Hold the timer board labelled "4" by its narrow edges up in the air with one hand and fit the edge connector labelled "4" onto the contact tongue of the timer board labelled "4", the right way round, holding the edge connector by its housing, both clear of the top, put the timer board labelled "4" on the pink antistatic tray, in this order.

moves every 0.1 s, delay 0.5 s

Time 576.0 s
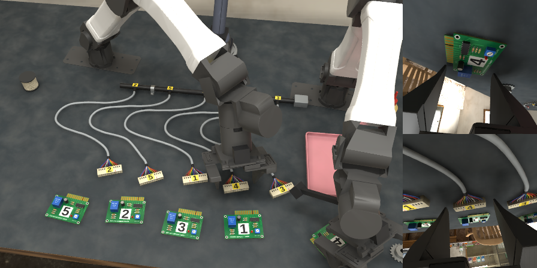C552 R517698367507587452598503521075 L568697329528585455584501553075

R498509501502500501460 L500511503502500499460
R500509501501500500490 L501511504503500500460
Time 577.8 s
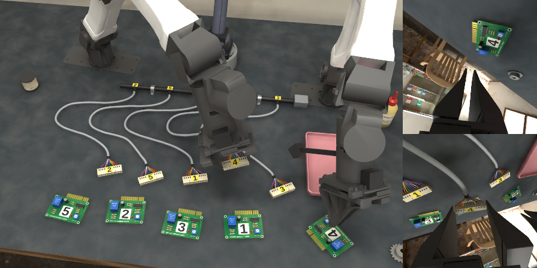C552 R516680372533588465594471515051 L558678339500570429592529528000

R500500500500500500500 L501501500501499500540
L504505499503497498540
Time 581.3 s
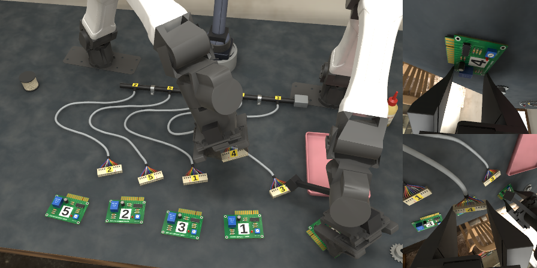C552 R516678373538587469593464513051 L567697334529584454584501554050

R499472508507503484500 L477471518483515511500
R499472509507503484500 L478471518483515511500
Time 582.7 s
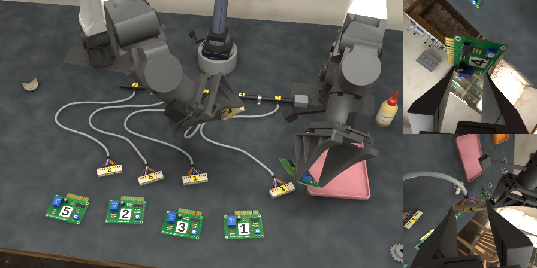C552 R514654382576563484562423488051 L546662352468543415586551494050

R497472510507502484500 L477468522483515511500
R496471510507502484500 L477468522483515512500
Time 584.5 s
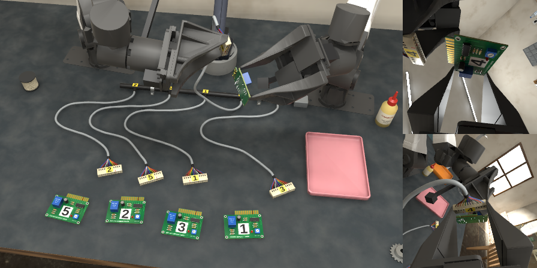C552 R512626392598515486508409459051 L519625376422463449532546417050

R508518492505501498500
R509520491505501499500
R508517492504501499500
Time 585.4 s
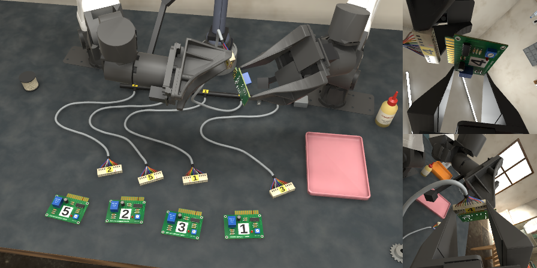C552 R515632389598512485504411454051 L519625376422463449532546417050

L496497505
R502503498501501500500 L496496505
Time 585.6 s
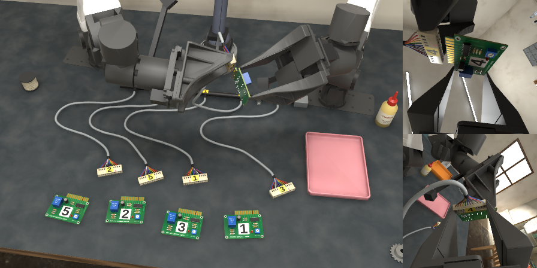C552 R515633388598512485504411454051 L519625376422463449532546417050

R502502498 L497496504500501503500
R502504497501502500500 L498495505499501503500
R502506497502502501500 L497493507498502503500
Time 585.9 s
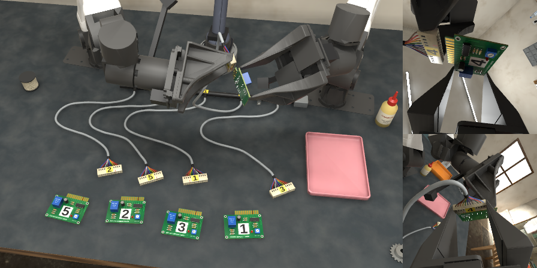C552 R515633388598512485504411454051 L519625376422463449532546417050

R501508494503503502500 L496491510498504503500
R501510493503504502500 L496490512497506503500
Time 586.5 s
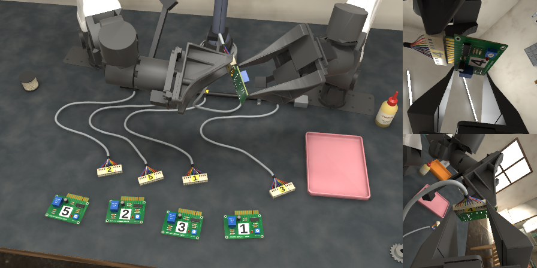C552 R515633387598512484503411454051 L518625377423461450531547417050

R501519484505508504500 L495481522494510505500
R500528476507513506500 L494472533491514507500
R499537468509517508500 L493464543489518509500
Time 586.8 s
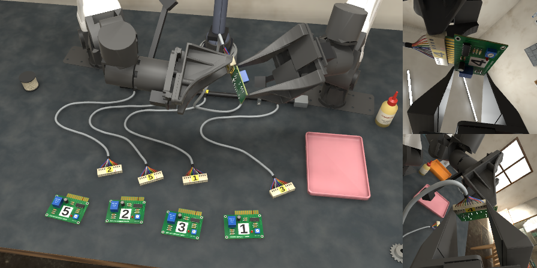C552 R514633387598513483503412453051 L518624378422461451530546416050

R496546461511521511500 L493457552486522510500
R493555453513525513500 L494450563483526512500
R490564446515530515500 L494443573481530513500
R486574439517534518500 L495438582478534514500
R483582433518537520500 L496434590476537515500
R482584432519538520500 L497433592476538515500
R481581434 L497435588476536515500
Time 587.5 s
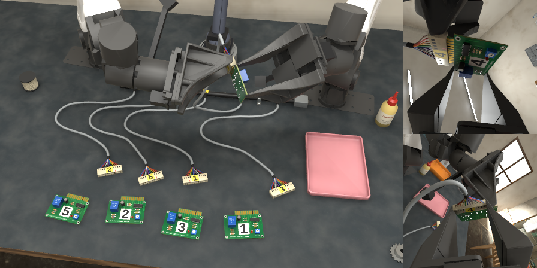C552 R514633386598513483503412453051 L517624378422461452529546416050

R484573440518533518500 L496440579478532514500
R487564447516529515500 L495446568481528513500
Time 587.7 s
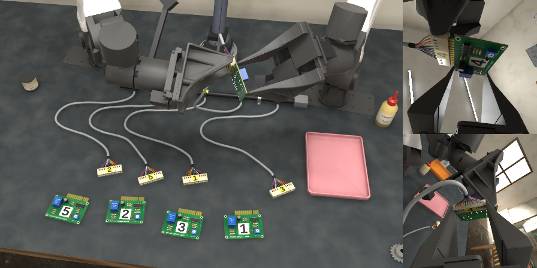C552 R514633386598513482503412453051 L517623379422460452528545416050

R490554454514525513500 L495452558484524511500
R493545462512520510500 L495460548487520510500
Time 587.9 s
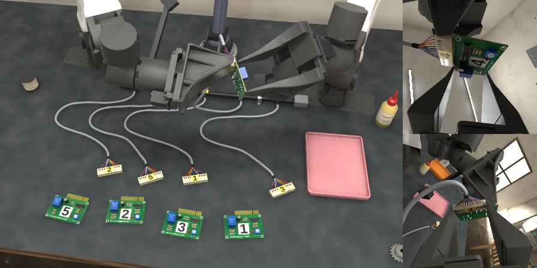C552 R515634386597513482503411454051 L517623379421460453527546415050

R496536469510516508500 L495467538489515508500
R498528477508512506500 L495475528492511507500
R500519485506507504500 L496483518495507505500
R502511493504503502500 L497491508498503503500
R503503502502498500500 L500500499500499500500
R503497508500495499500 L502508492502495498500
R502496508500495498500 L502509491503495498500
R502496508 L502509491
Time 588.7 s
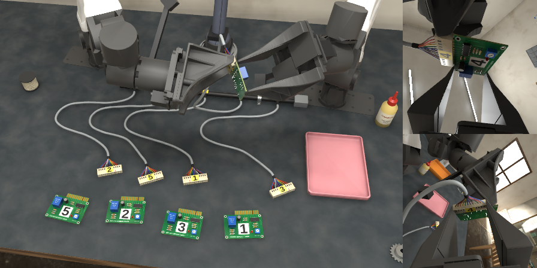C552 R515633387598512483503411455051 L517624379422460451529546416050

R502496508500495499500
hold
hold
R501499504501497499500 L500504496501498499500
R501502500501499500510 L499501499500500500500
R501502500501500500508 L499500500
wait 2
R499502500
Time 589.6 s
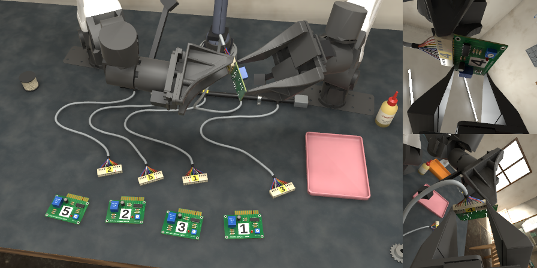C552 R515633387598512484503411455051 L518624378423461450530547417050

R495500502
R489498504500499500500
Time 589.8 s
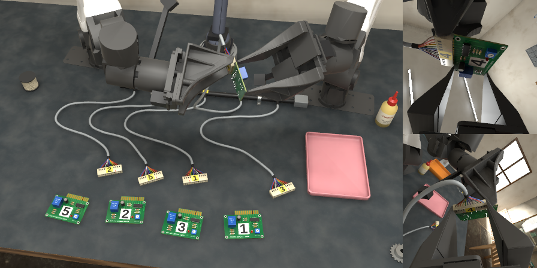C552 R515633387598512484503411455061 L518624378423461450530547417050

R479497506499499501500
R469495507498499502500 L501497500
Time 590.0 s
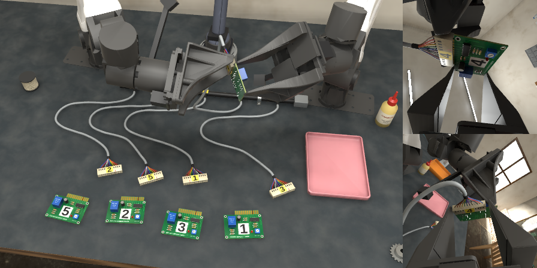C552 R515633387598512484503411455059 L517625378422461450530547417050

R467496507495499505500 L506498499500500498500
R470498508492498508516 L512498498500500495500
R476501508489497511500 L523497498501500490500
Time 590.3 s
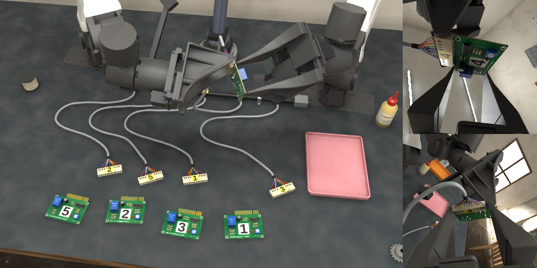C552 R514633387598512484503411455059 L517625378422461450530547417050

R479499507485496513500 L532494497501500486500
R481498508483496515500 L539492498501501482500
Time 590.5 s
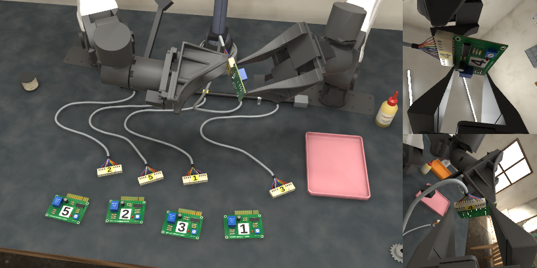C552 R509633388598513484504411455059 L517625378422461450530547417050

R482497508482496516500 L541493498501502480500
R482498507482496516500 L544496498502502479500
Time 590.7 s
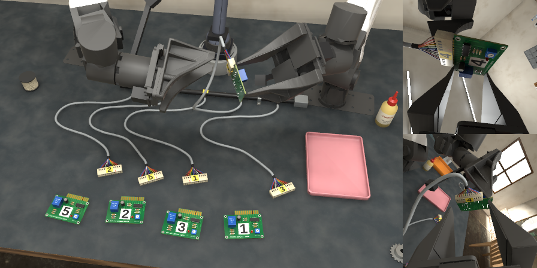C552 R504633389597517484509410458071 L519626378421465450531547418050

R482499506482497516500 L545497499502501478500
R482500506482497516500 L546497499502501478500
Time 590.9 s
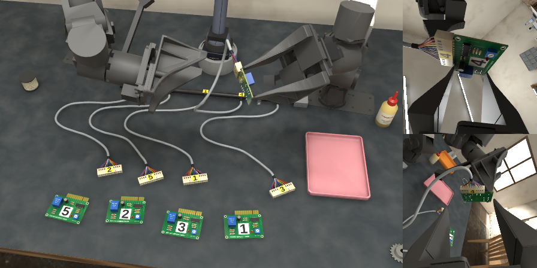C552 R501635390596524485517408464075 L524627377418473449535547419050

R482500506482497517500 L546496498503502478500
R482501505483497517500 L545498498503502479500
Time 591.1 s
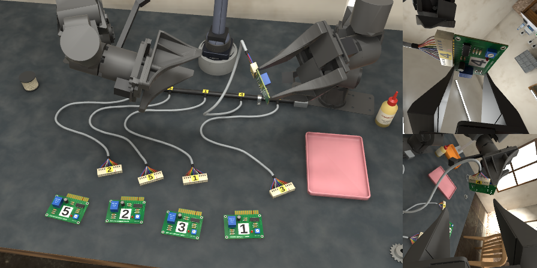C552 R498635391594531485526407473075 L530627376415484450540543419050

R481501505483497517500 L541500501503502480500
R481502505483497517500 L534509503503503480500
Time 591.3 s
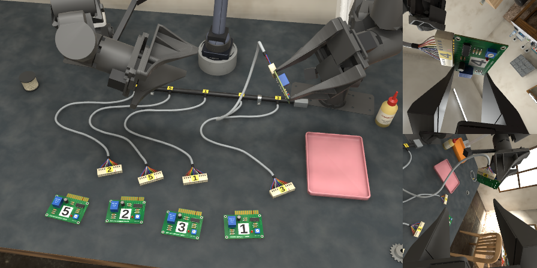C552 R495636393591538484536408483075 L538628375413497450545540420050

R481502505482497517500 L526518504503504479500
R481501505482497517500 L519531503504503478500
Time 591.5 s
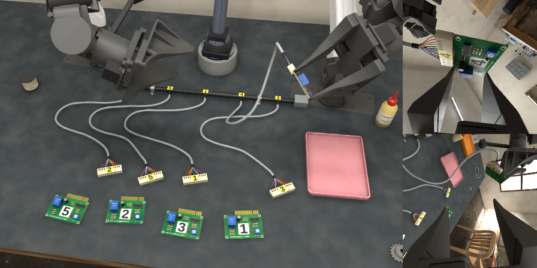C552 R493637394587545482545411492075 L546629374414511451550535421050

R482500505482497517500 L514541501505502478500
R483499505482496517500 L511547500505502478500
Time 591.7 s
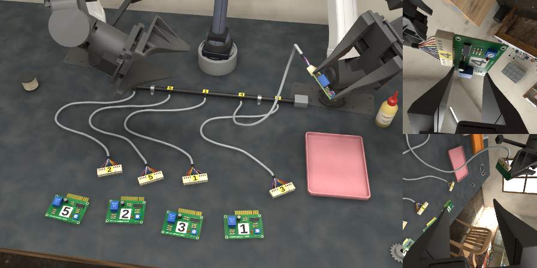C552 R490638395583552480553415501075 L554630373416523451554530421050

R485499506483496517500 L508555501506503478500
R485499506484496516500 L507556502506503477500
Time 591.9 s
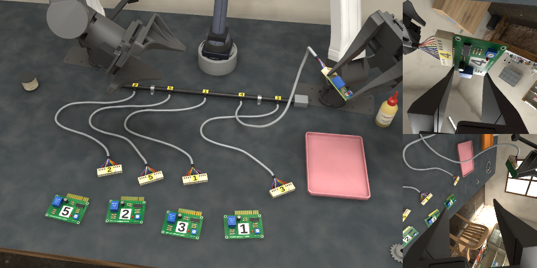C552 R487639396578558477561422510075 L559633374418534454555525420050

R486499505485497515500 L506554502504503477500
R488500505487497512500 L506553502504503477500
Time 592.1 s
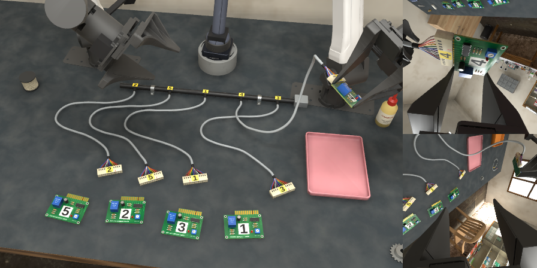C552 R483640396572563472569429518075 L562639374423545455558518420050

R491502505491498509500 L506554502504502479500
L506554502504502481500
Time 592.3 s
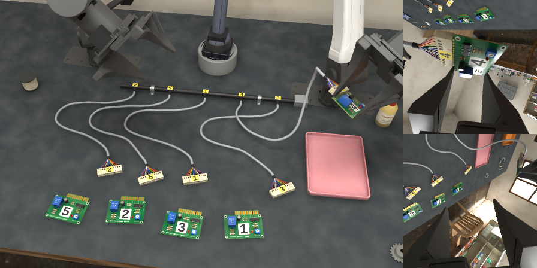C552 R481641397566567467575439526075 L563648374429557458559514420050

R498503502498499503500 L506555501503501484500
L505555501503501488500
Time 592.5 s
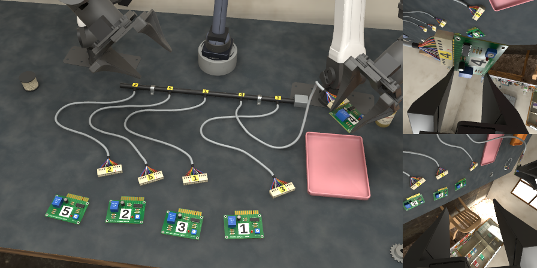C552 R479641397561570462579448532075 L564657374437567461559509419050

L504553501503500492500
L503543502503500495500
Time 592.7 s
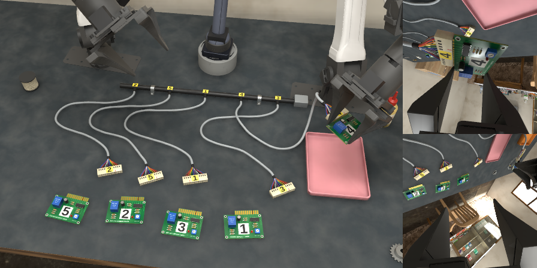C552 R477641398558571459581455536075 L565666375446576464558503419050

L502531502502500497500
L501519501
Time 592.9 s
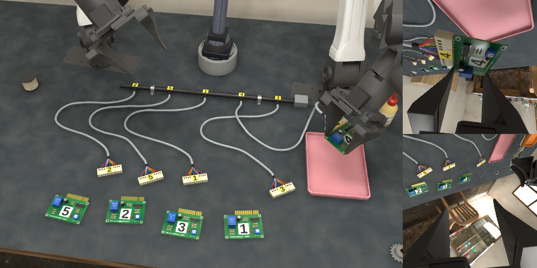C552 R476641398556571458582457537075 L566675375453581466557499418050

L500510501501500499500
hold
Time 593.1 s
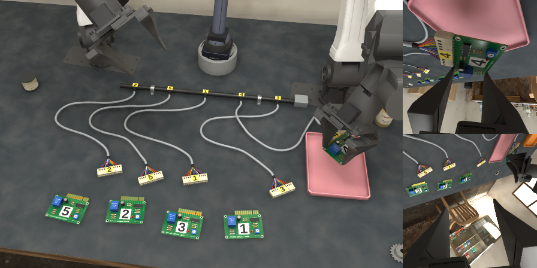C552 R476641398557571458582457537075 L567684375458584467557497418050

hold
L499508502
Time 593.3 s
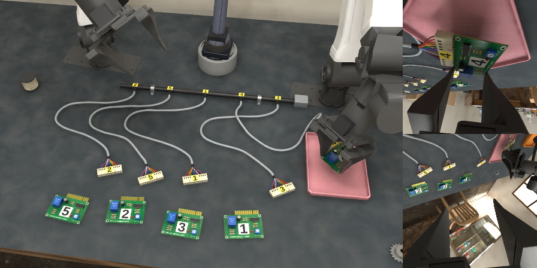C552 R476641398557571458582457537075 L568690375459586468557496418050

L498512502500501499500
L497515502
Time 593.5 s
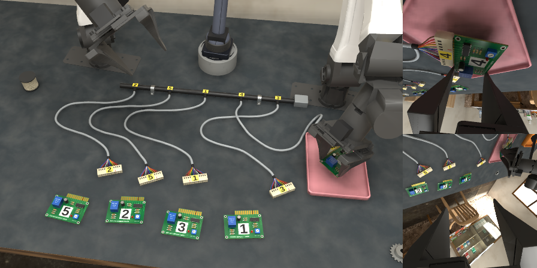C552 R476641398557571458582457537075 L568692375460586468557496418050

L497515501
L498514500
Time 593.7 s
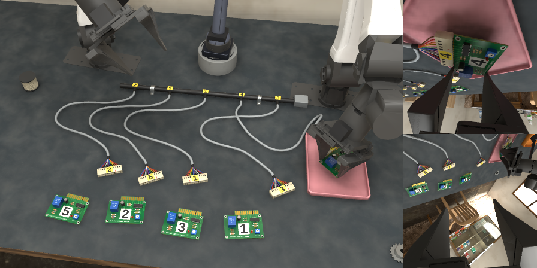C552 R476641398557571458582457537075 L568692375460586468557496418050

L499511501500500500500
L500508501
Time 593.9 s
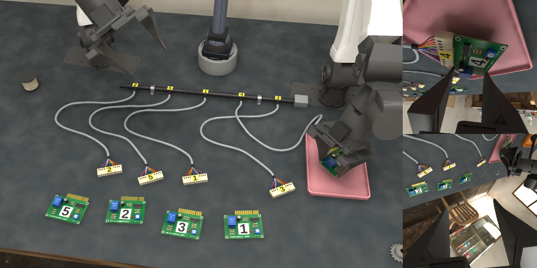C552 R476641398557571458582457537075 L567693375460586468556496418050

hold
hold
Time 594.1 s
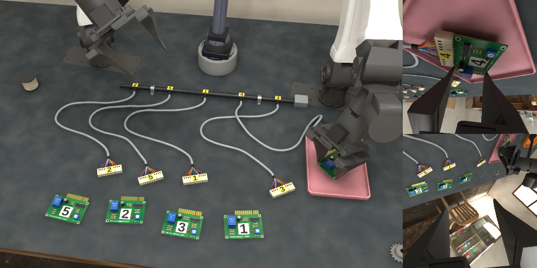C552 R476641398557571458582457537075 L567695375460586468556496417050

L500508502501500499510
hold
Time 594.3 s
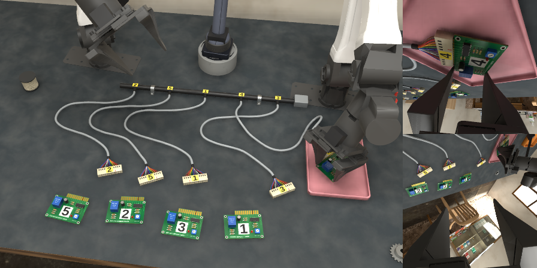C552 R476641398557571458582457537075 L567696375459586468556495417050

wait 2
L501504503
L501500503
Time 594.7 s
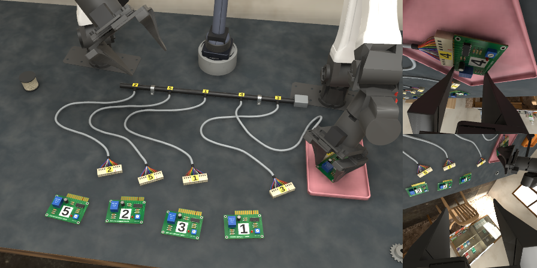C552 R476641398557571458582457537075 L566696375459586468556495417050

L500491504
L500481504500499500500
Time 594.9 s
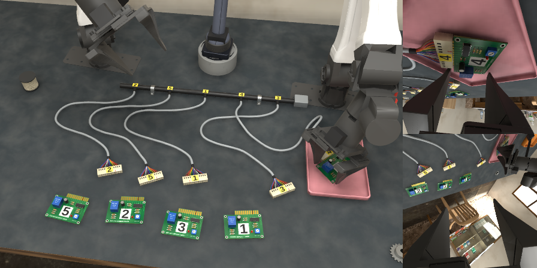C552 R476641398557571458582457537075 L566697375460586468556495417060

L501469500499496501500
L501460496497493501500
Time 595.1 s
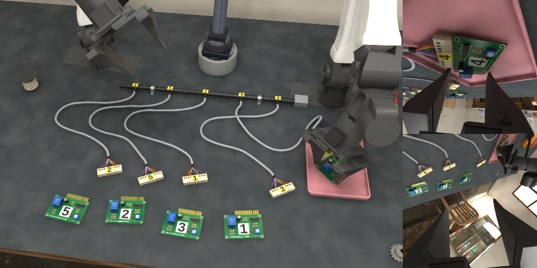C552 R476641398557571458582457537075 L567697375460586468556495417060

L501457495496489502515
L502457497497484502500
L501458498497482503500
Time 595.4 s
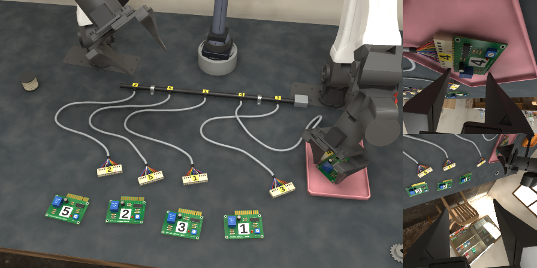C552 R476641398557571458582457537075 L567696376460586469556497417060

L501460498497482503500
L500466499497485502500
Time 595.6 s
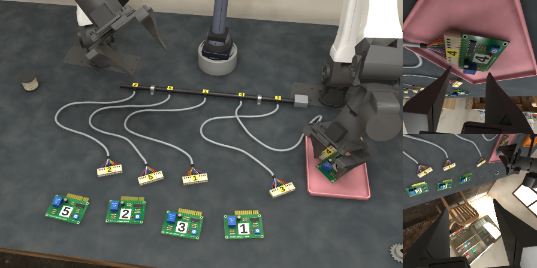C552 R476641398557571458582457537075 L567691376460586468558497418060

L500474499497488502500
L500482499498492501500
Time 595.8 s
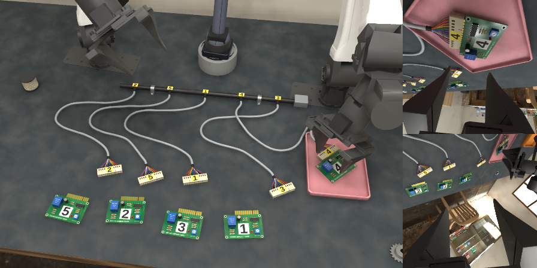C552 R476641398557571458582457537075 L567684375461585464563496422074

hold
hold
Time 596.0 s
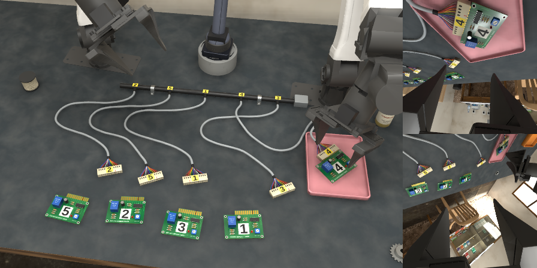C552 R476641398557571458582457537075 L567677375464584459571496430075

hold
hold
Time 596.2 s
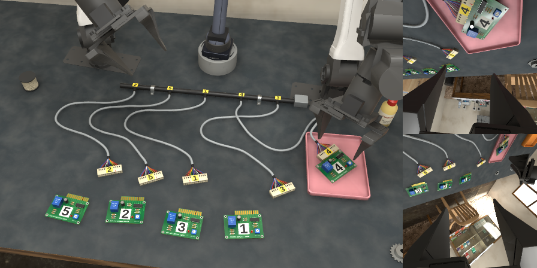C552 R476641398557571458582457537075 L567672375467583455577496436075

hold
hold
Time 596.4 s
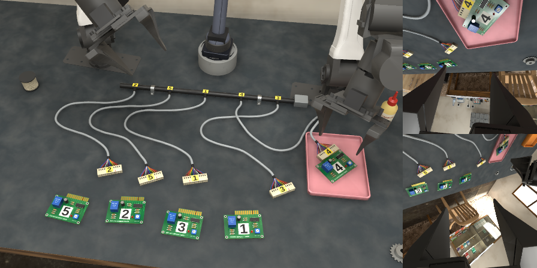C552 R476641398557571458582457537075 L567670375468582453580497440075

hold
hold
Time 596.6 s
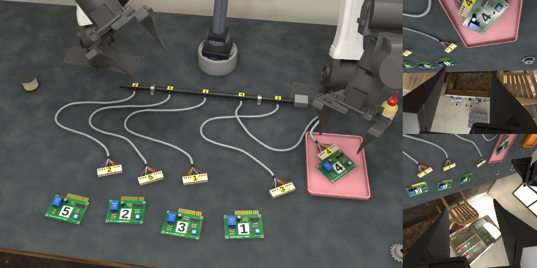C552 R476641398557571458582457537075 L567670375468582453580497440075

hold
hold
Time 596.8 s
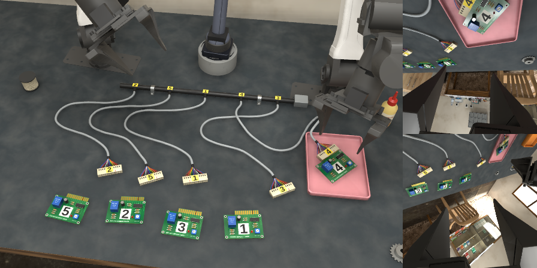C552 R476641398557571458582457537075 L567670375468582453580497440075

hold
hold
